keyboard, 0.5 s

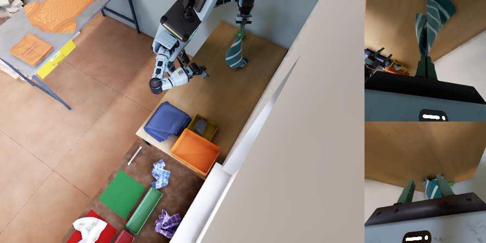R 148 1529 1075, 48 80 36, -60 0 80, 55. L 409 1305 1290, -2 96 -29, 100 0 -6, 3. Base. Camera 1725, -3 92 39, 100 3 0

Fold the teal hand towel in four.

L> x3
